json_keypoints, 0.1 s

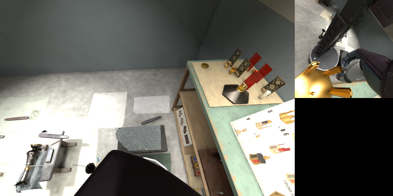R 81 -396 142, 6 -6 -100, -14 99 -7, 28, tips 13 19 105, 20 60 105, 5 60 105, -9 34 56, -18 33 50. Base. Head 35 56. Camera 107 37 624, 45 32 -83, 57 -82 0
{"arm": {"points": [74.3, -387.9, 261.4, 84.6, -419.4, 143.6, 78.0, -371.9, 140.1], "thumb": [12.6, 19.0, 104.7], "index": [20.2, 59.9, 104.9], "middle": [5.1, 59.6, 105.0], "ring": [-8.7, 33.7, 55.6], "little": [-17.9, 33.4, 49.5]}, "base": [0.0, 0.0, 0.000], "head": [0.610, 0.984]}

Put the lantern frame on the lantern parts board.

{"arm": {"points": [85.2, -391.8, 273.9, 90.3, -422.7, 155.6, 91.7, -374.5, 152.9], "thumb": [12.7, 18.8, 104.7], "index": [20.1, 59.9, 104.8], "middle": [5.1, 60.0, 105.0], "ring": [-8.7, 33.6, 55.5], "little": [-18.0, 32.4, 50.4]}, "base": [-0.2, -0.1, 0.000]}
